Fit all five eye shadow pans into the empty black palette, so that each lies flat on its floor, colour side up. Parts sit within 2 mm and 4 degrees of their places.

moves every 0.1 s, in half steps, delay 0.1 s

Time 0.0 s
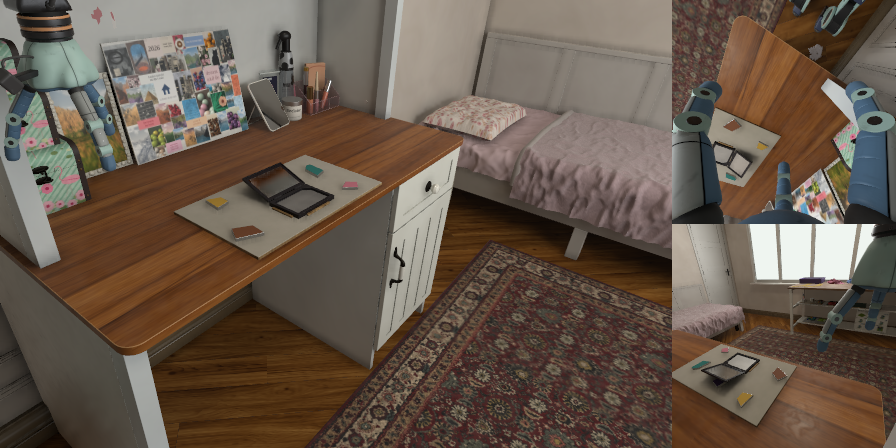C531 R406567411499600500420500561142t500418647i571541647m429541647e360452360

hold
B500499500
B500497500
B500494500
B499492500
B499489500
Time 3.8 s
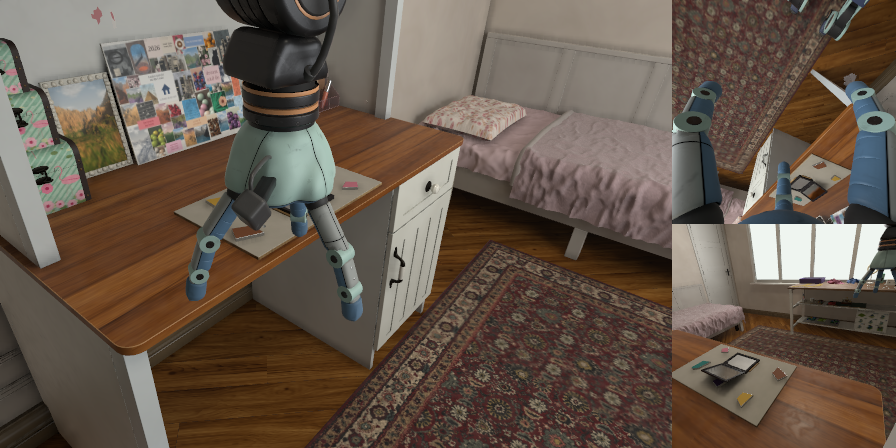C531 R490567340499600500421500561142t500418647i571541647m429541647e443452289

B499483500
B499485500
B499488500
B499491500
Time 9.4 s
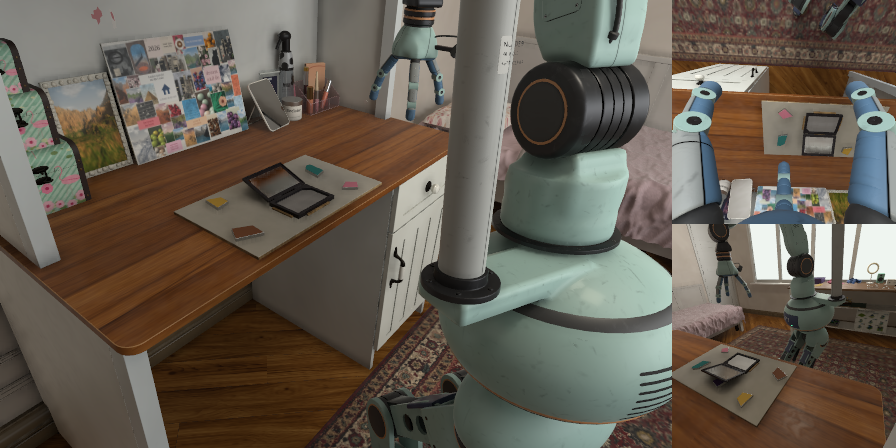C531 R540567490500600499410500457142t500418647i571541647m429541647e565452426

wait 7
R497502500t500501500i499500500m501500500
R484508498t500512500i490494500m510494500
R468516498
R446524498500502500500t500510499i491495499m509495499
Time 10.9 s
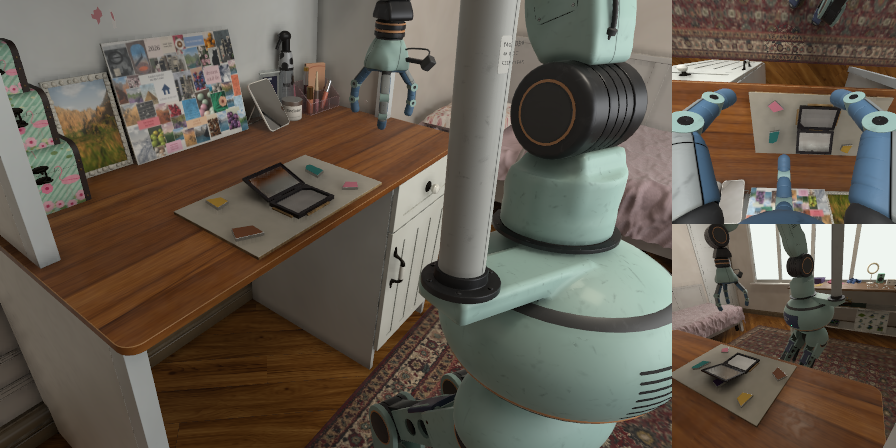C531 R523575489501600499409500458109t500435647i553531647m447531647e555457434

R421538495t500507500i490494500m510494500
R421538498500502500500t500508500i490494500m510494500
R419538496499504501500t500509500i490494495m510494495
R419538496500504503500t500509500i491494493m509494493
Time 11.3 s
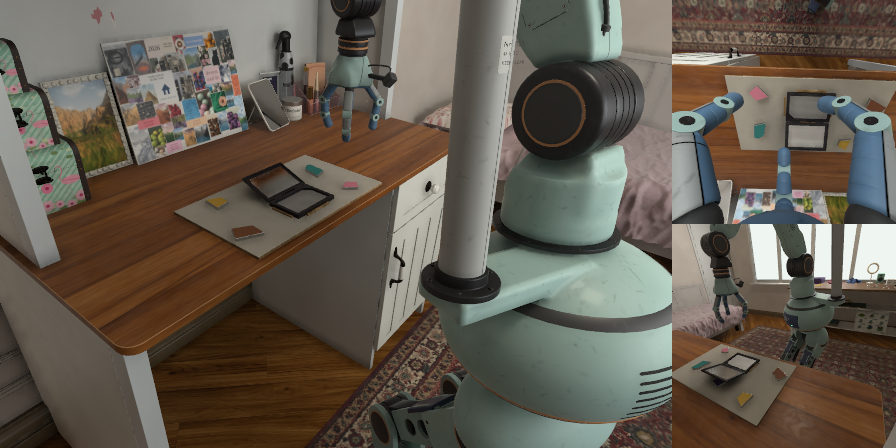C531 R506584489501600499409501459084t500444646i541524646m459524646e545464441

R422538496t500509500
R422538496t500511495i498499497m502499497
R428534497501502501500t500506497i499500499m501500499
R442526497t500507500i492496497m508496497
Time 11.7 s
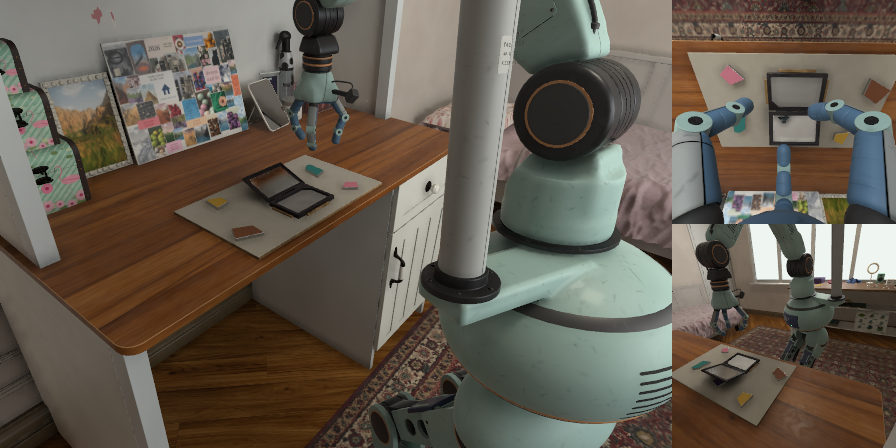C531 R490591488500600499408500461065t500455645i533519640m467519640e536470444

R459518497t500502499i500501500m500501500
R482508498t500504498i497498499m503498499
R494502500t500509496i492495497m508495497
Rt500500498i503501501m497501501
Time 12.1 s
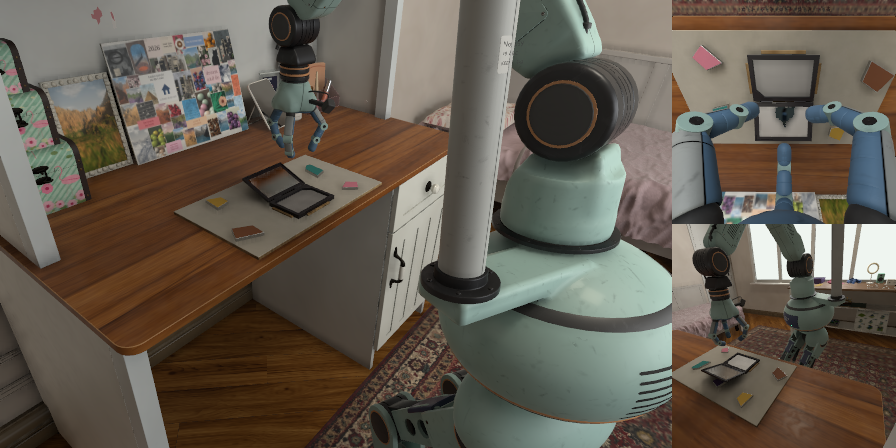C531 R481595488500600500408500461057t500461643i530518639m470518639e530475445

Rt500498498
R499502501
R488512511496500496500
R472524523493500490500
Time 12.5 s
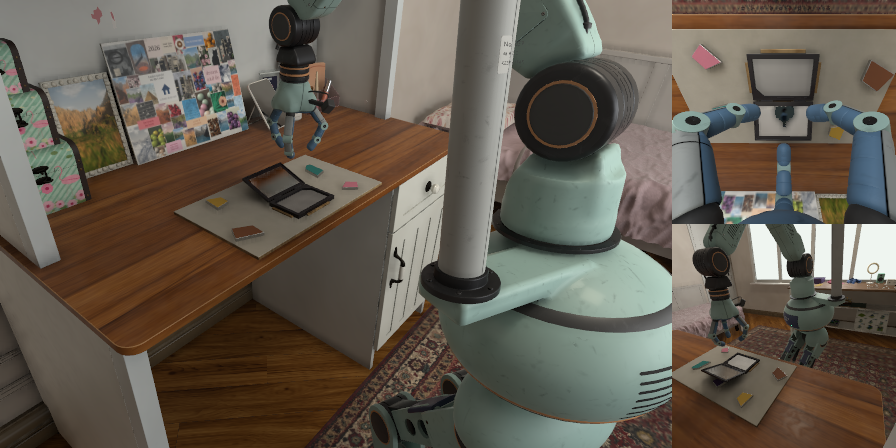C531 R481595488500600500408500461059t500462640i532518640m468518640e529477447

R451540538488500484500
R436554549485500478500
R438558548485500478500
R448556541489500483500
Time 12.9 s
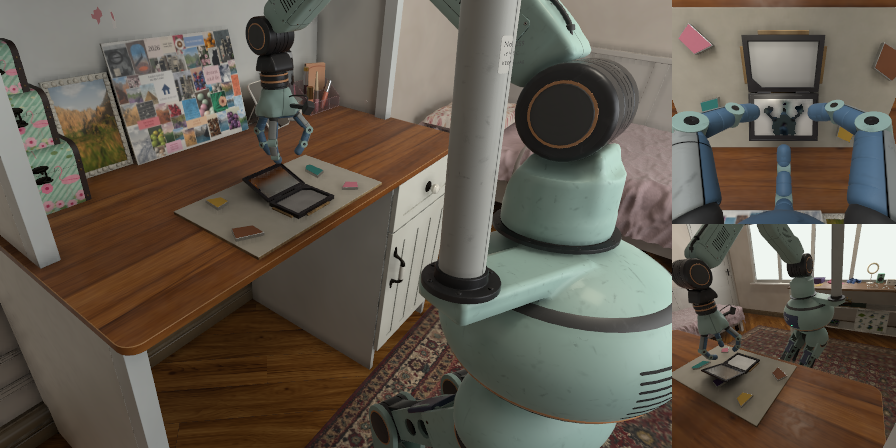C531 R472603496511599491408507461060t500462640i533519640m467519640e519493454

R467554526493500490500
R485550514496500496500
R500540503
R509530495
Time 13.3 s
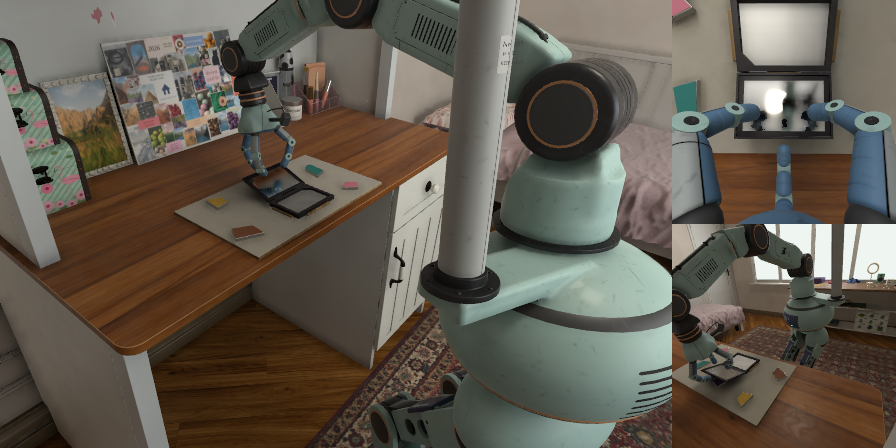C531 R465614501521596484409513460060t500462640i533519640m467519640e511518459

R513514490
R514500489
R514488489501500501500
R514478489503500503500
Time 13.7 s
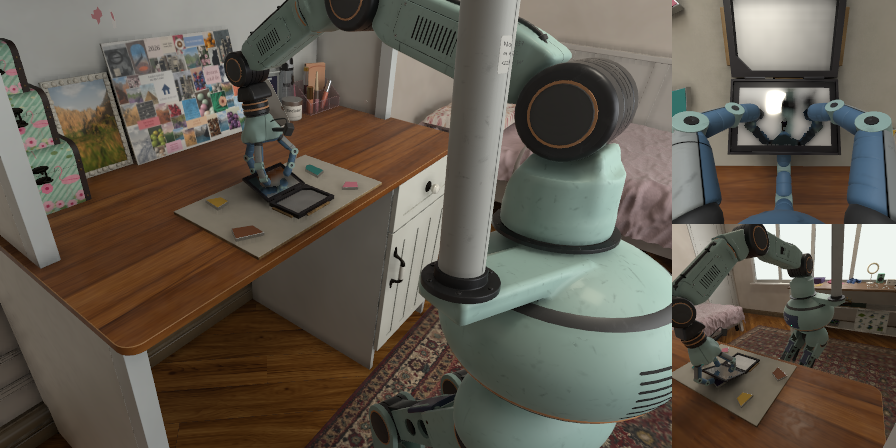C531 R468618499520597484409513460060t500462640i533519640m467519640e512514459

R517472486507500510500
R523470484511500514500
R530466477515500519500
R536466471516500523500
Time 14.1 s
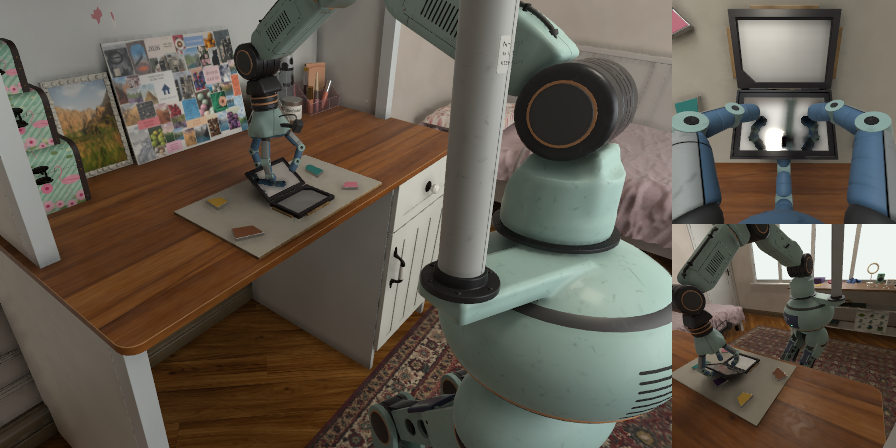C531 R472612496512599491408508461060t500462640i533519640m466519640e518497455

R540468470514500520500
R543472467508500512500m502500499
R545480466503500506500
R546488465
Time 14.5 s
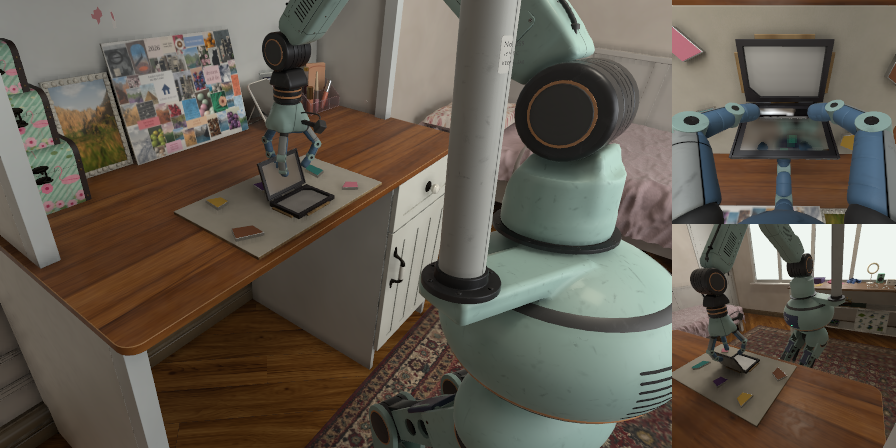C531 R479607491501600500408500461060t500462640i533519640m466519640e525483450

R545496466
R542502469
R535508476
R525510482
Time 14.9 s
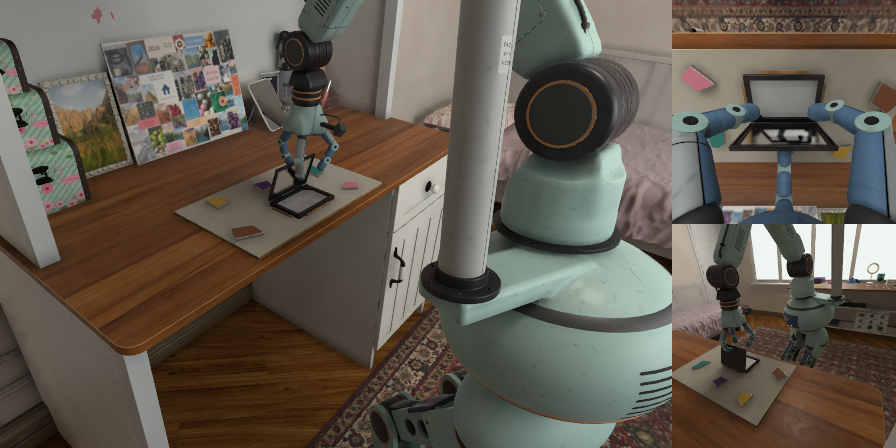C531 R489605483499600500408499461060t500462640i533519640m468519639e531476446

R507498496m500499500
R494482505
R491472505
R496468501
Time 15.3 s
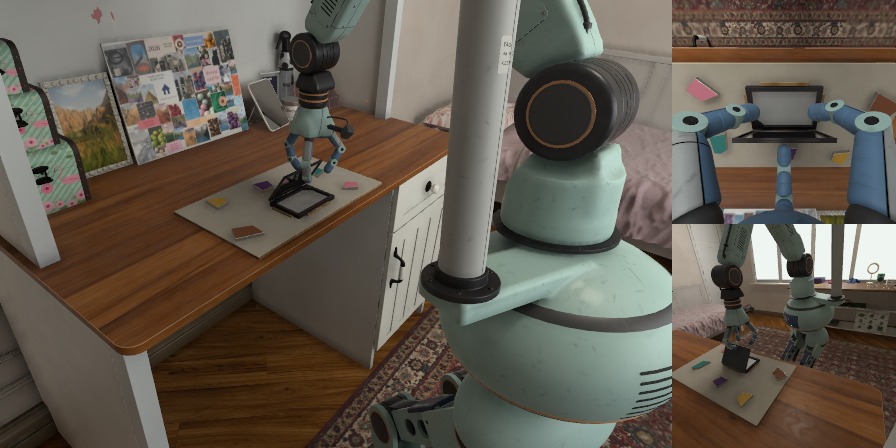C531 R490604482500600500408500461059t500462640i533519640m468519639e532474445

R500478500
hold
hold
hold
